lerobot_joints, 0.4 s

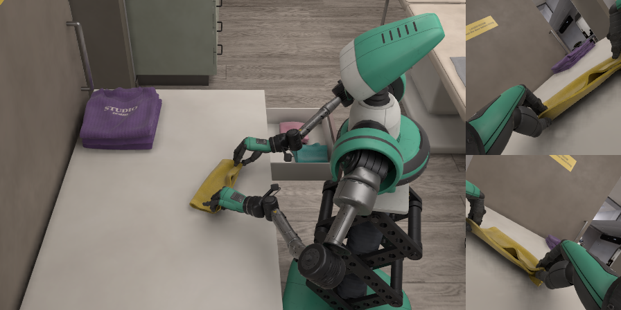R joints 25 48 -63 122 -35 -48 90, 467 -57 836, 55 26 -79, 79 12 60, 0, tips 16 38 125, 22 52 126, 3 50 127, -12 46 122, -28 48 109. L joints 28 63 -64 123 -35 -45 94, 483 157 831, 57 -12 -81, -79 17 -59, 0, tips 16 -35 124, 22 -48 125, 4 -49 126, -12 -47 122, -28 -87 110. Torso joints 253. Base. Camera 134 1310 2139, 19 -72 -67, -97 -26 1
{"right_j1.pos": 25.1, "right_j2.pos": 48.3, "right_j3.pos": -63.0, "right_j4.pos": 122.4, "right_j5.pos": -35.2, "right_j6.pos": -48.0, "right_j7.pos": 89.9, "right_grip.pos": 0, "right_thumb_x.pos": 16.4, "right_thumb_y.pos": 38.3, "right_thumb_z.pos": 124.6, "right_index_x.pos": 22.4, "right_index_y.pos": 52.4, "right_index_z.pos": 126.3, "right_middle_x.pos": 2.8, "right_middle_y.pos": 49.8, "right_middle_z.pos": 126.5, "right_ring_x.pos": -12.3, "right_ring_y.pos": 46.5, "right_ring_z.pos": 121.9, "right_little_x.pos": -27.9, "right_little_y.pos": 48.5, "right_little_z.pos": 109.4, "left_j1.pos": 28.1, "left_j2.pos": 62.9, "left_j3.pos": -63.8, "left_j4.pos": 123.1, "left_j5.pos": -34.6, "left_j6.pos": -45.2, "left_j7.pos": 94.1, "left_grip.pos": 0, "left_thumb_x.pos": 15.9, "left_thumb_y.pos": -34.6, "left_thumb_z.pos": 124.3, "left_index_x.pos": 21.5, "left_index_y.pos": -48.0, "left_index_z.pos": 124.9, "left_middle_x.pos": 4.3, "left_middle_y.pos": -49.0, "left_middle_z.pos": 126.4, "left_ring_x.pos": -12.3, "left_ring_y.pos": -47.2, "left_ring_z.pos": 121.9, "left_little_x.pos": -27.6, "left_little_y.pos": -86.8, "left_little_z.pos": 109.9, "t1.pos": 253.3, "forward.pos": 0.0, "left.pos": 0.0, "turn_left.pos": 0.0}

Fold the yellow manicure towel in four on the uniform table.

{"right_j1.pos": 24.7, "right_j2.pos": 48.1, "right_j3.pos": -63.2, "right_j4.pos": 122.8, "right_j5.pos": -35.6, "right_j6.pos": -49.4, "right_j7.pos": 89.3, "right_grip.pos": 0, "right_thumb_x.pos": 21.1, "right_thumb_y.pos": 80.6, "right_thumb_z.pos": 100.5, "right_index_x.pos": 18.0, "right_index_y.pos": 26.2, "right_index_z.pos": 113.5, "right_middle_x.pos": 4.8, "right_middle_y.pos": 36.0, "right_middle_z.pos": 118.8, "right_ring_x.pos": -12.3, "right_ring_y.pos": 46.4, "right_ring_z.pos": 121.9, "right_little_x.pos": -27.8, "right_little_y.pos": 48.5, "right_little_z.pos": 109.4, "left_j1.pos": 28.0, "left_j2.pos": 62.9, "left_j3.pos": -63.9, "left_j4.pos": 123.2, "left_j5.pos": -34.8, "left_j6.pos": -45.4, "left_j7.pos": 94.0, "left_grip.pos": 0, "left_thumb_x.pos": 20.9, "left_thumb_y.pos": -75.0, "left_thumb_z.pos": 102.3, "left_index_x.pos": 17.8, "left_index_y.pos": -26.1, "left_index_z.pos": 113.2, "left_middle_x.pos": 4.9, "left_middle_y.pos": -35.3, "left_middle_z.pos": 118.0, "left_ring_x.pos": -12.3, "left_ring_y.pos": -47.4, "left_ring_z.pos": 122.0, "left_little_x.pos": -27.3, "left_little_y.pos": -88.3, "left_little_z.pos": 109.3, "t1.pos": 253.3, "forward.pos": 0.1, "left.pos": 0.0, "turn_left.pos": 0.0}
